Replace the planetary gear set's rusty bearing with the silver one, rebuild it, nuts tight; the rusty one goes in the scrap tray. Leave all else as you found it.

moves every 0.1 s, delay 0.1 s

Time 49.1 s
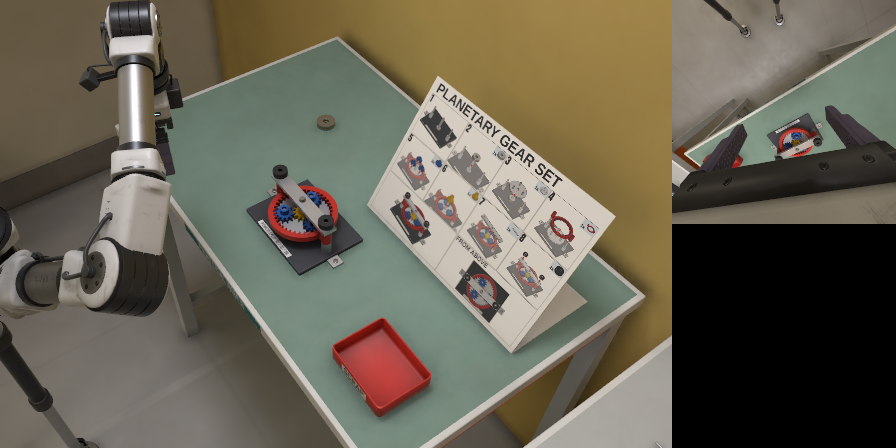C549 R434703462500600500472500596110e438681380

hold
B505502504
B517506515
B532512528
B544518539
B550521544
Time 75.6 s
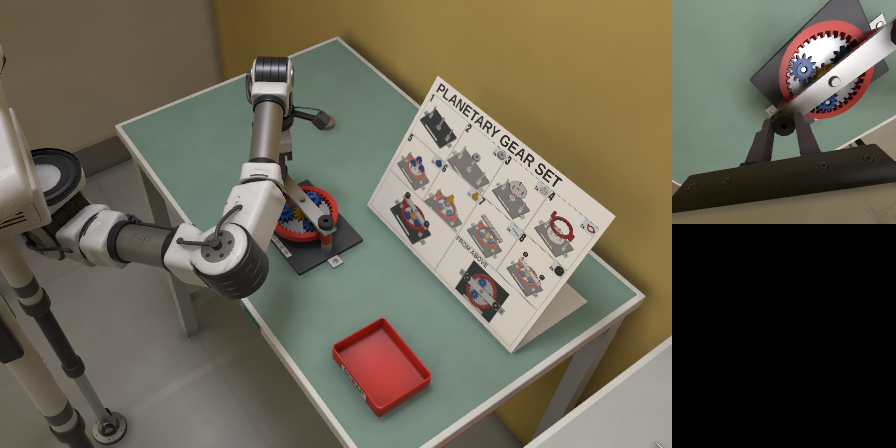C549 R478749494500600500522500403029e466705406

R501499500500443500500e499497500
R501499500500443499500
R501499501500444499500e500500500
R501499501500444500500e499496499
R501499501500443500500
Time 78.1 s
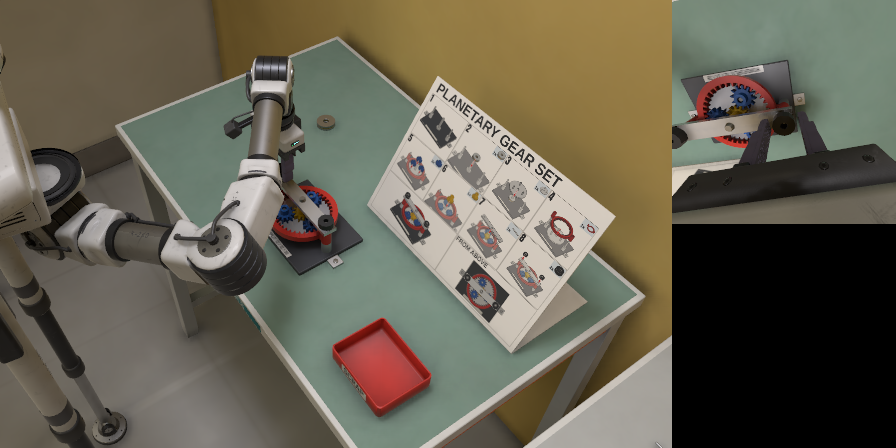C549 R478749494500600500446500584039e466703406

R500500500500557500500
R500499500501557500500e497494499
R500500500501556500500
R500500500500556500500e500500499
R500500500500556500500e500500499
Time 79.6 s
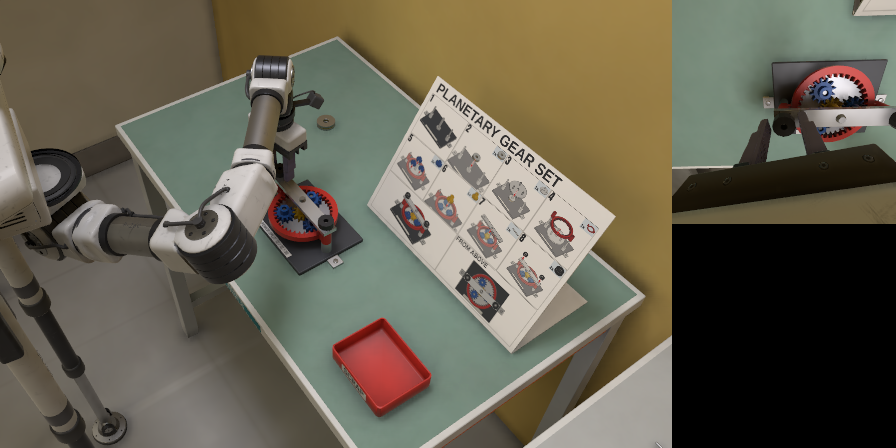C549 R478749494500600500565500424039e463695405

R500500499500556500500e500501499
R500500500500556500500e499497500
R500500500500557500500e500500500
R500500500500557500500e500501500
R500500500500556500500e502504500
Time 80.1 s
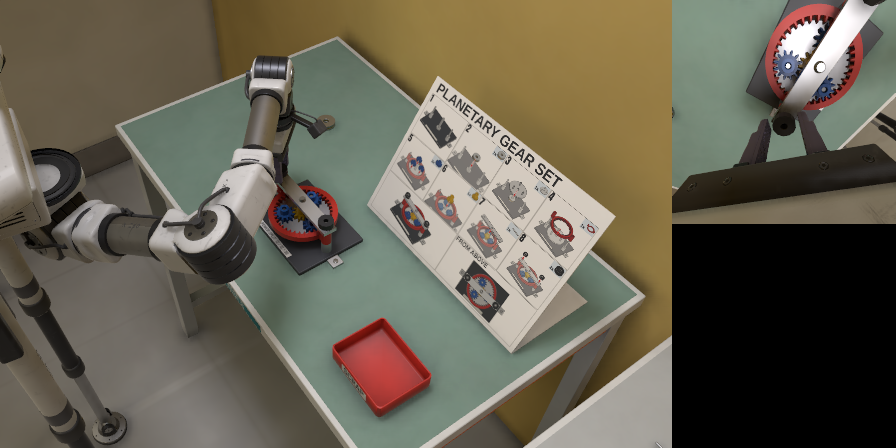C549 R478749494500600500471500404039e463695405

R500500500500556500500
R500500500500553500461e495488501
R500500500500540500500
R500500500500524501500
R500500500500511500500
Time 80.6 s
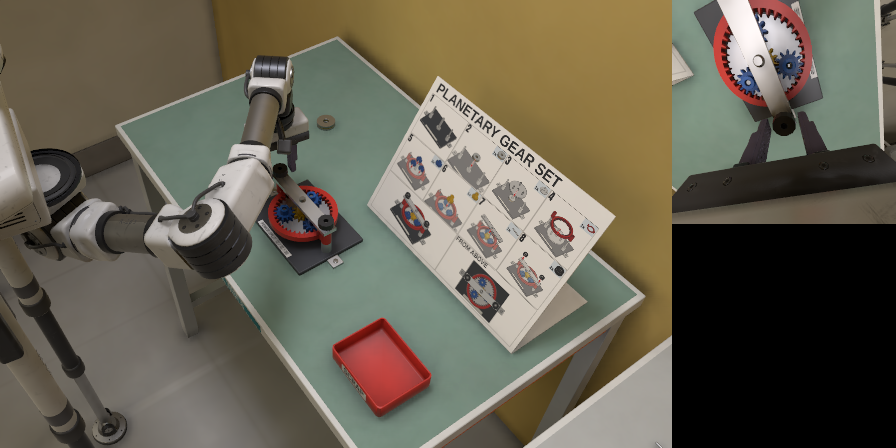C549 R478749494500600500409500459039e461692405

hold
hold
hold
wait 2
R500500501500478500500
R500499501500456500500
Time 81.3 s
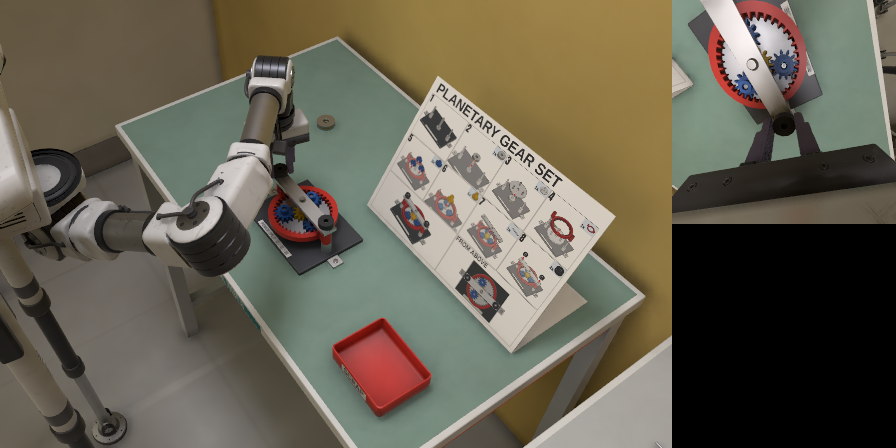C549 R478749494500600500407500462029e461691405

R500499501500445500500
R500499500500445500500
R500499500501445500500
R500499500500444500500e509524501
R500499500500444500500
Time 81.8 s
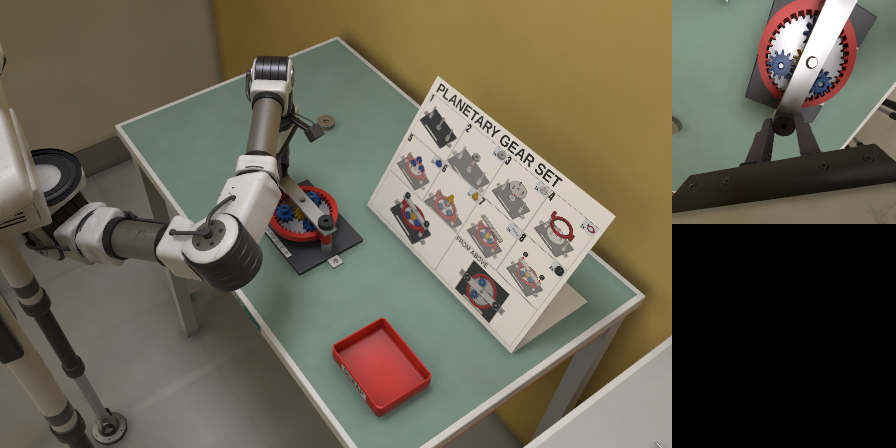C549 R478749494500600500477500403029e464700405

R500499501501445500500e503509501
R500499500500445500500e500499500
R500499500500445500500
R500499500500445500500e499498499
R500499500500445500500e499498500
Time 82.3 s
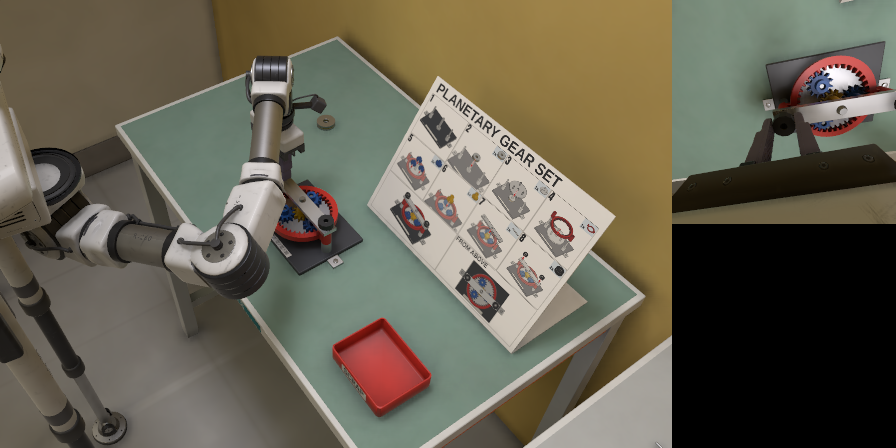C549 R478749494500600500568500427029e467706406

R500499500500445500500e500501500
R500499500500445500500e500499501
R500499500500445500500
R500499500500445500500e499497500
R500499500500444500500e499497500
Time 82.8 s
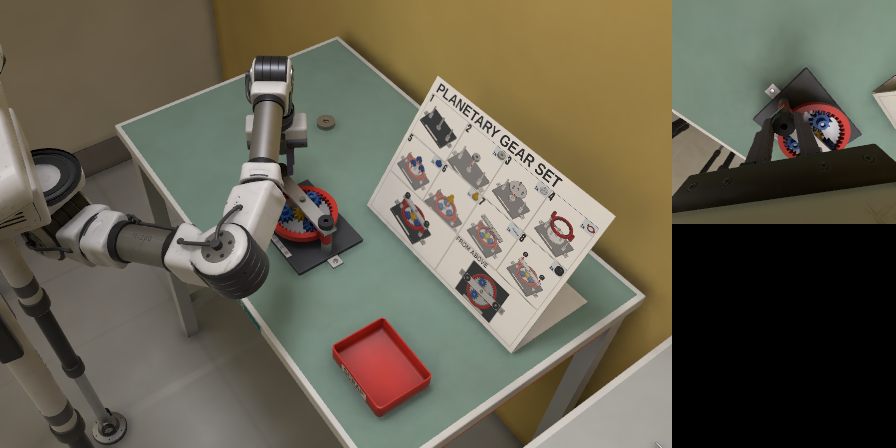C549 R478749494500600500599500516029e466706406

R500499500500444500500
R500499500500445500500e500499501
R500499500500445500500e499497500
R500499500500445500500e500500500
R500499500500445500500e499497500
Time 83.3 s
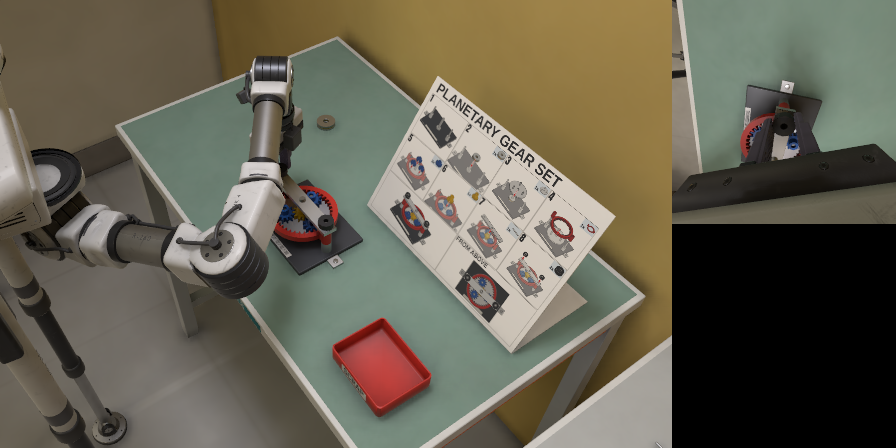C549 R478749494500600500542500591029e466705406

R500499500500445500500
R500499500500446500500e500499500
R501499500500450500500e499496500
R500499500500455500500
R500499500500458500500
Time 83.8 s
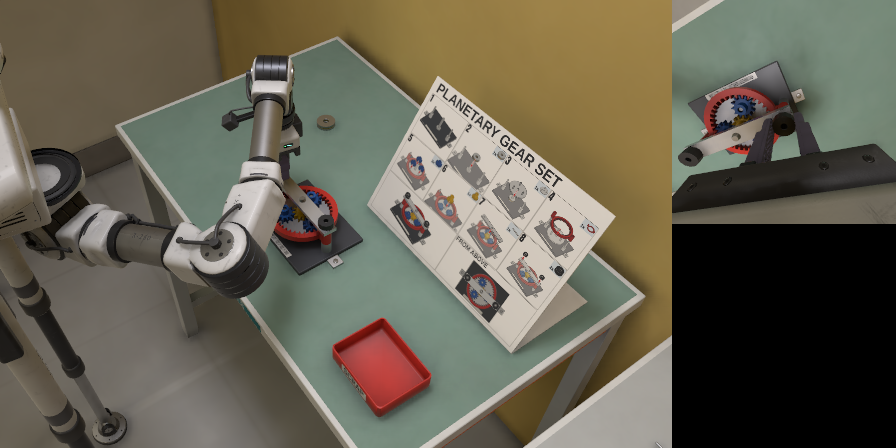C549 R478749494500600500452500588029e466705406

R500499500500461500500
R500498500500475499500
R500499500500490499500
R500500500500498500500
hold
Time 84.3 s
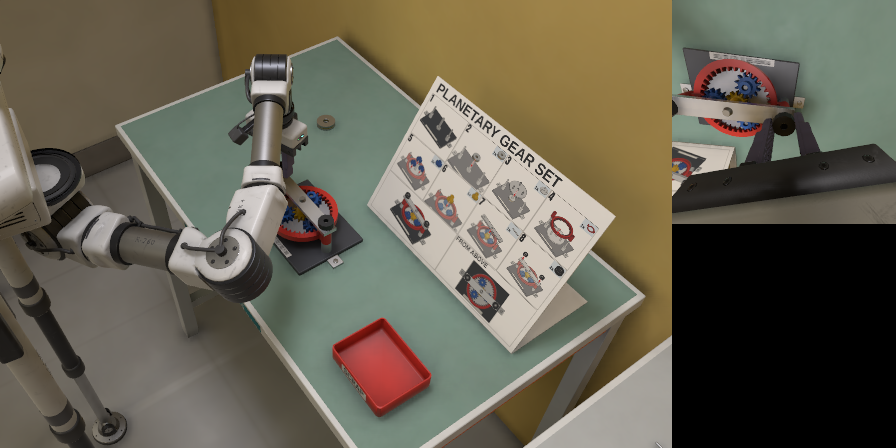C549 R478748494500600500418500558029e468709406

hold
R500492502500505500500
R501486504500511500500
R502489510500526500500
R502498515500540500500
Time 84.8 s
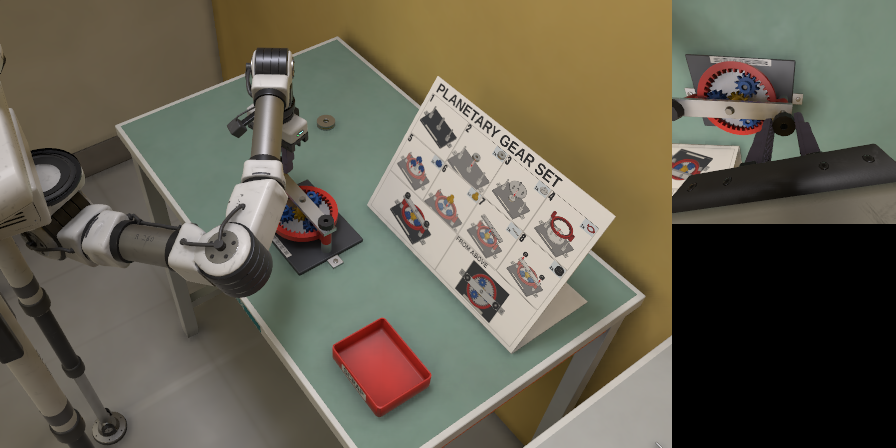C549 R478744496500600500430500571029e468705408

R502505519500551500500e500480515
R502509521500555500500e500480516
R503511521500557500500
R504513521501557500500
R504513521501558500500e504496518
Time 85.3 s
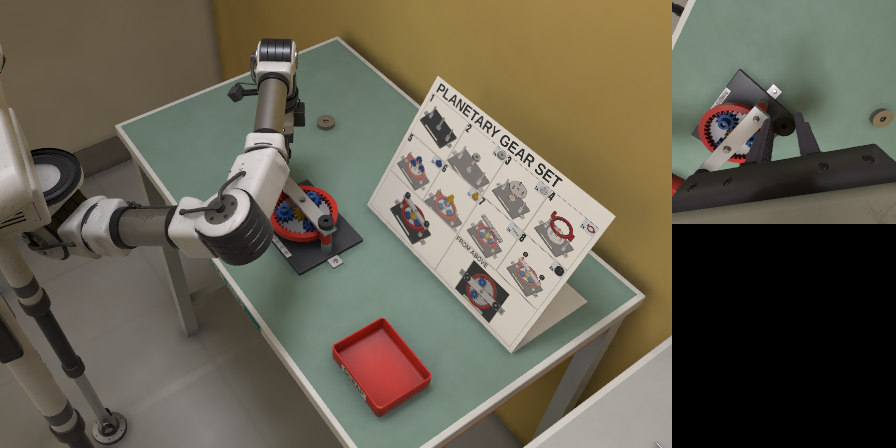C549 R480749506500600500518500598029e468696417

R503514521501558500500e507504519
R503515521500557500500e506502520
R503516521500557500500e507506520
R502517521500557500500e507509520
R503520521500557500500e506507519
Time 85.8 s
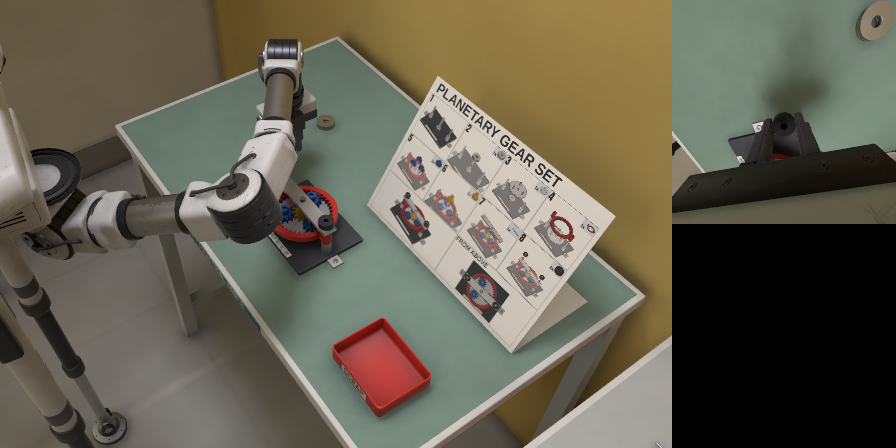C549 R481756516500600500589500545029e471697425

R503525519500552500500
R502528516500544500500
R501524510501527499500
R501517504501511499513
R500509500
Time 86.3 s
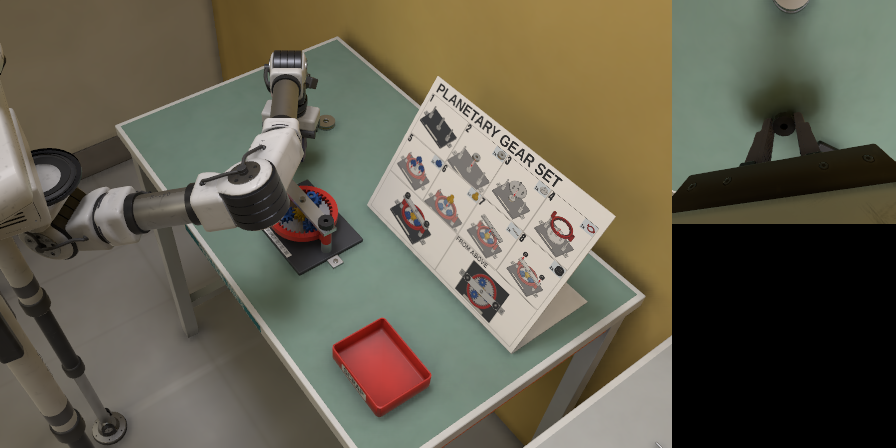C549 R483768523500600500597500475029e473700434

hold
hold
hold
hold
hold
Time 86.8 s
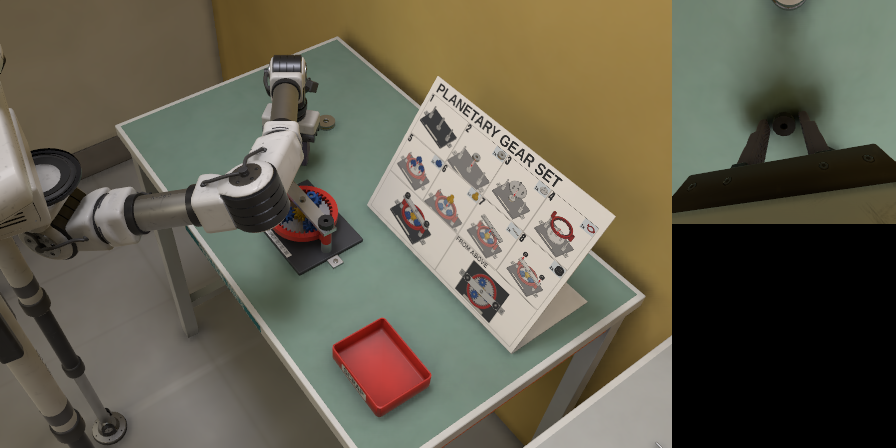C549 R483770523500600500597500475042e473701434

hold
R500489500
R501478498500502500500
R503470489500514500500
R506469478500528501500e495494480
R510472467500542501500e494498470
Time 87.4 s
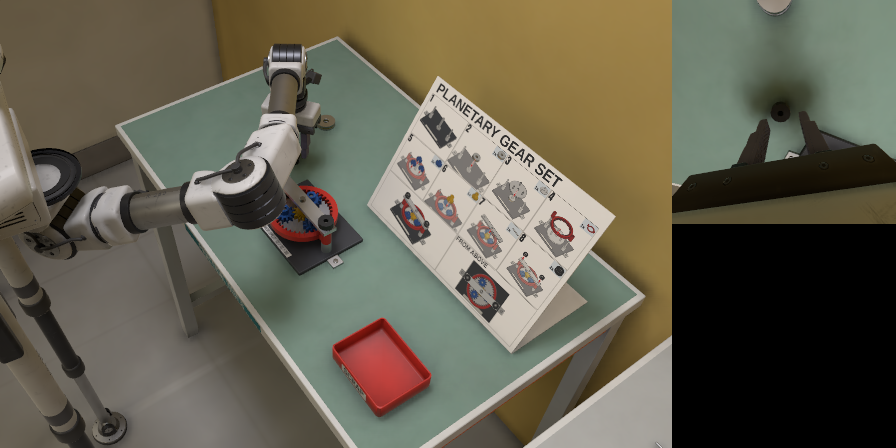C549 R483761520501600500593500462042e472697432

R513478460500552501500e493503464
R513482456499557500500e488495462
R513485455499558500500e487497463
R513486455499558500500e485497464
R514487455500558501500e482493465
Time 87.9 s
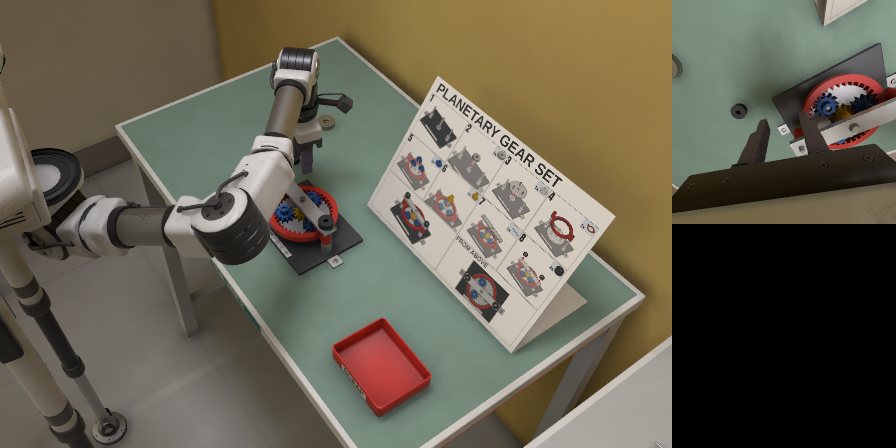C549 R490750499500600500524500403042e467696414

R514486456500558500500e483497467
R513486456500558500500e482497469
R513487456500558501500e479492472
R514488455499558501500e480496473
R513492457499556500500e482500476
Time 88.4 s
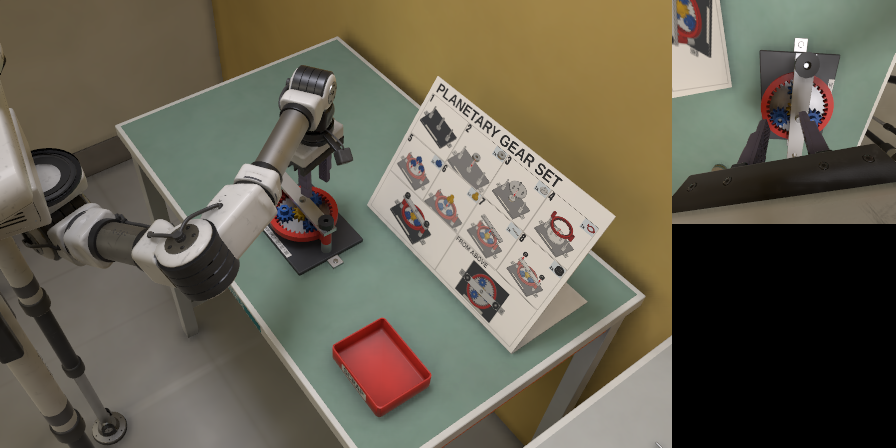C549 R496743476500600501429500430042e457694397

R512498461500552500500e482497479
R509507471500539500500
R505513482500524500500
R502511492499510501500
R501504498500503500500
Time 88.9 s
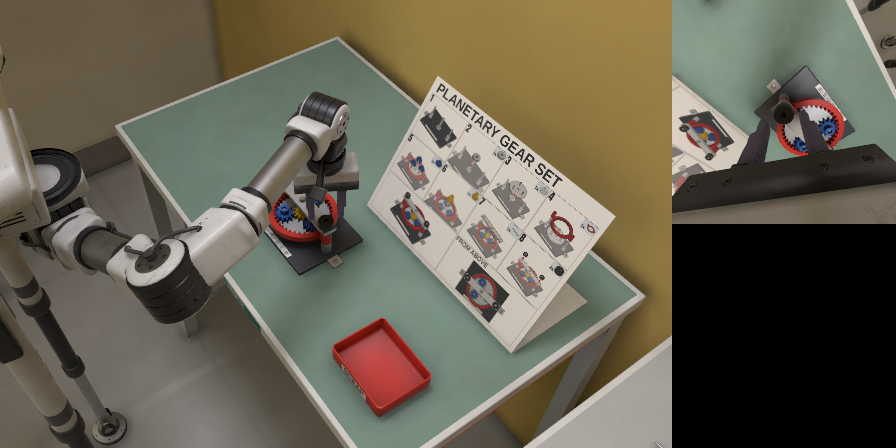C549 R501745461500600500400500492042e449693387

R500500500500500500500
hold
R500501500
R500505500
R499510499
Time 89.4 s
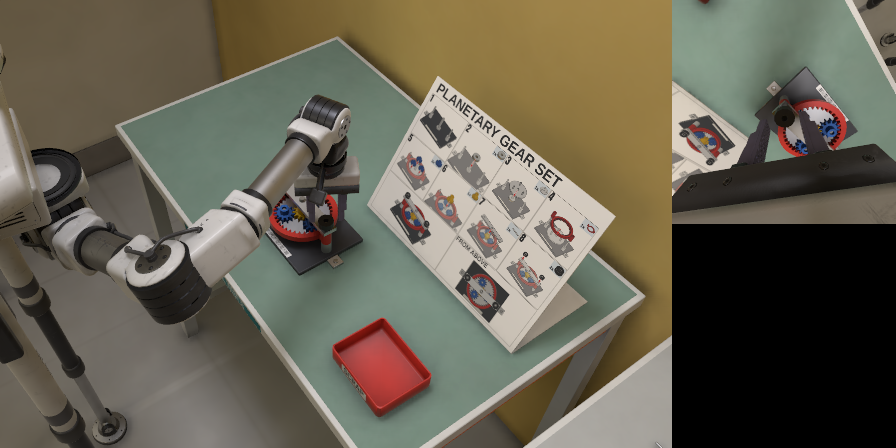C549 R501746461500600500400500492042e449693387

R499512498
R500511499
R500507500
hold
hold
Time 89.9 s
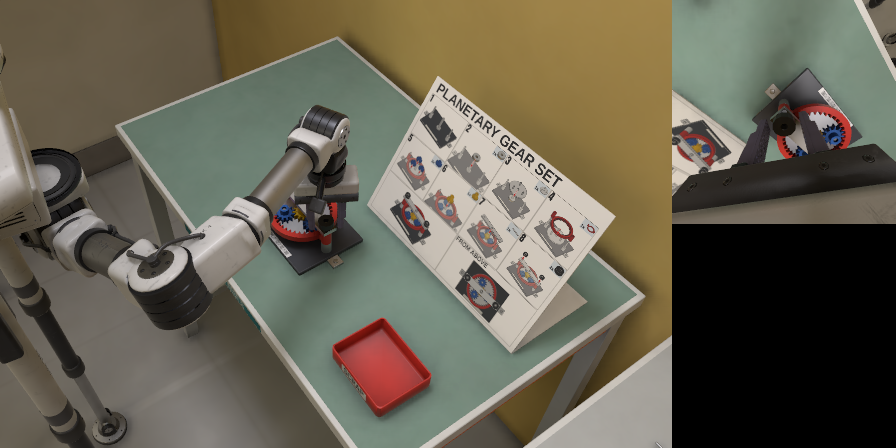C549 R501750460500600500400500492042e449695386

R500500500500500500460
R500500500500500500460
R500500500500500500460
hold
R500500500500500500461
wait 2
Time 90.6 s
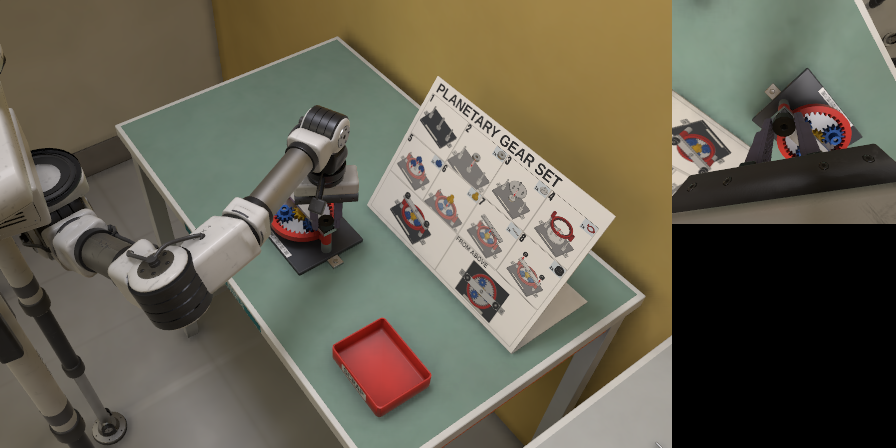C549 R501750460500600500400500492029e449695386

hold
R500500500500477500500
R500500500500454500500
R500500500500442500500
R500500500500441500500
R500500500500441500500e506519498
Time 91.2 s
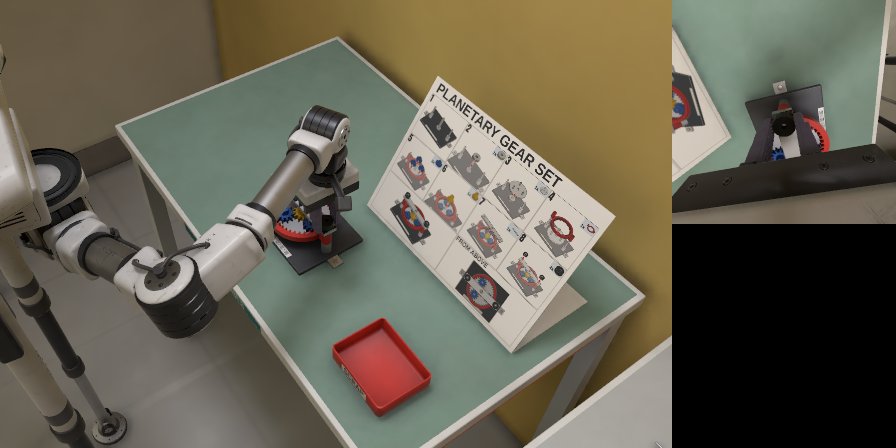C549 R501750460500600500423500436029e451699386

R500499499500441500500
R500499499500441499500
R500499499500441499500e501506499
R500499500500442500500e499499499
R500499499500442500500
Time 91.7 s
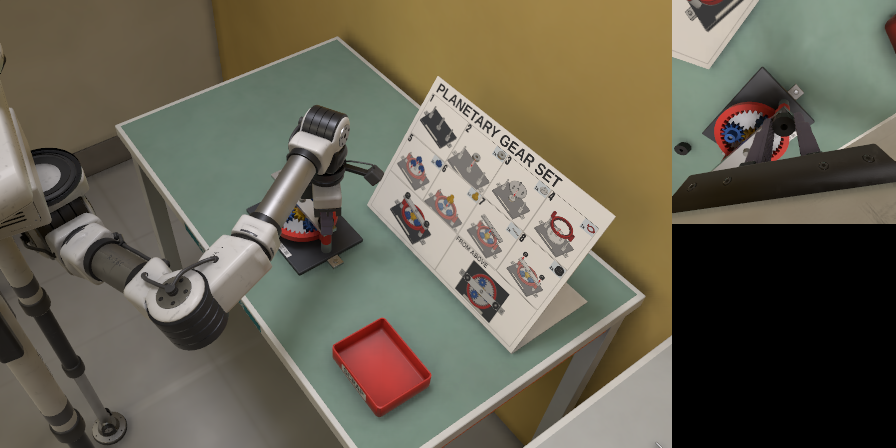C549 R501750460500600500527500404029e453706385

R500499499500441500500e499500499
R500499499500441500500e498496499
R500499499500441500500
R500499499500441500500e499500499
R500499499500441500500e498497499
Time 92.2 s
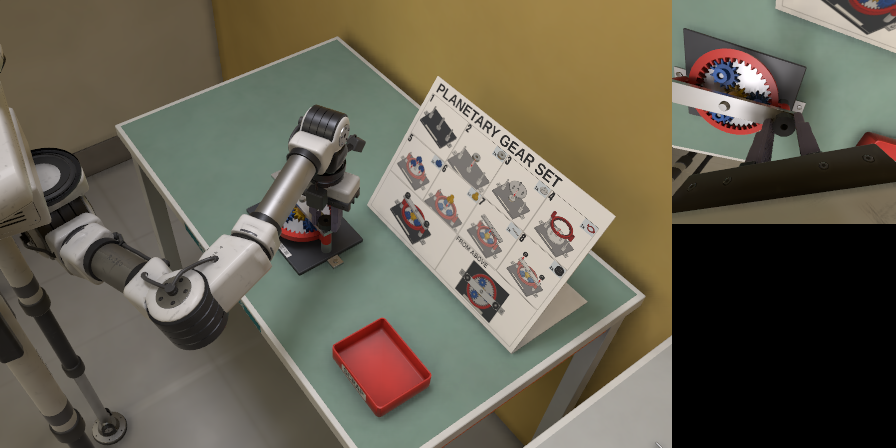C549 R500750461500600500594500466029e453707385

R501499499500441500500
R501499499500441500500e499499499
R501499499500442500500e498496499
R501499499500442500500
R501499499500441500500e499499499
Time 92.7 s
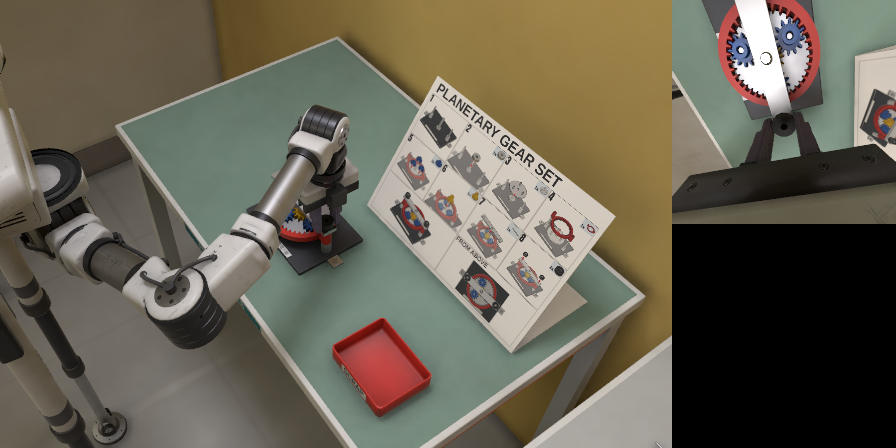C549 R500750461500600500577500564029e453706385

R501499499500441500500e498496499
R501499499500441500500
R501499499500441500500e500500500
R501499499500443500510e498496499
R501499499500453500509
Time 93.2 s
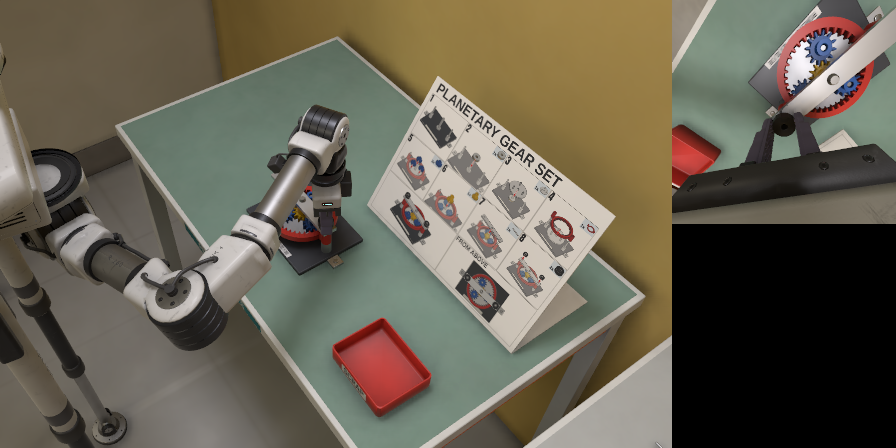C549 R500750460500600500474500596029e453706385

R501499499500466500500
hold
R500500500500502500500
R500501501500526500500
R500500500500545500500
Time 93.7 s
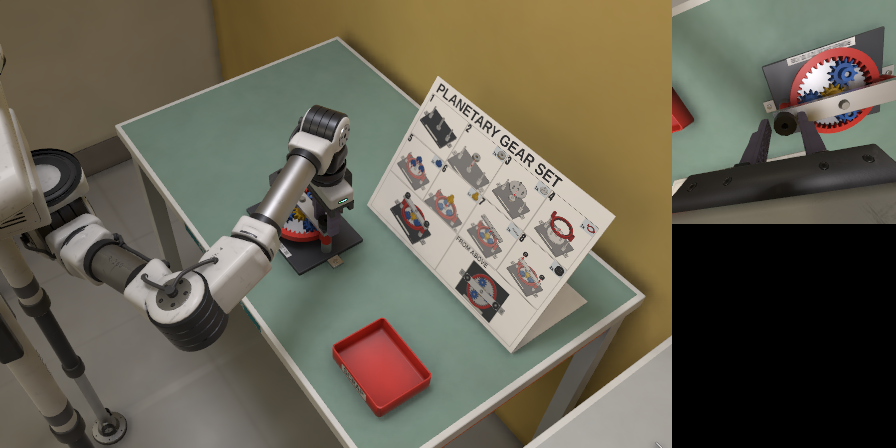C549 R501750460500600500452500588038e453707385

R500500500500554500500
R500500500501556500500
R500500500501556500500e493481501
R500500500500556500500
R499500500500556500500
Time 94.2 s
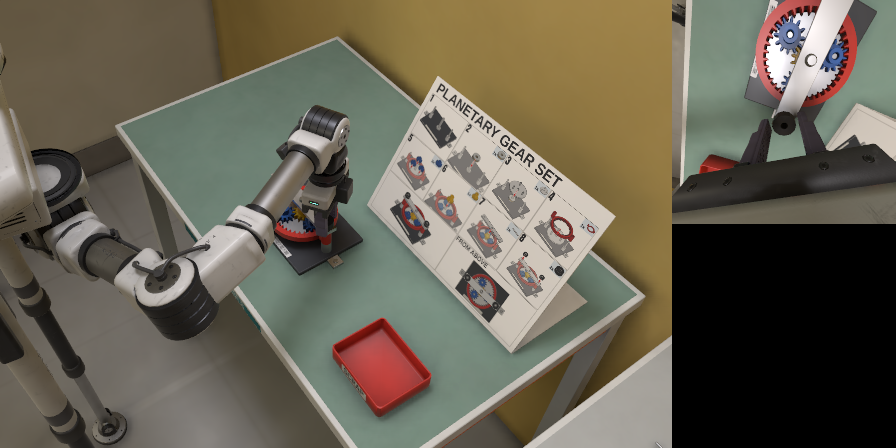C549 R501750460500600500553500585038e450698386

R500500501501556500500e499497500
R500500500500556500500e500501499
R500500500500556500500e500498501
R500500500500556500500e500500500
R500500500501556500500
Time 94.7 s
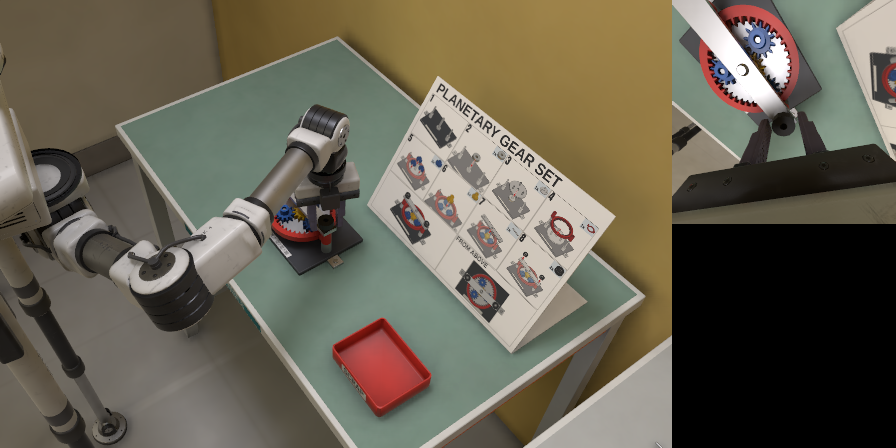C549 R501750460500600500600500502038e450696386

R500500500501556500500e501504499
R500499500500556500500e501502500
R500500500500556500500e500499501
R500500499500556500500e500499501
R500500500500556500500
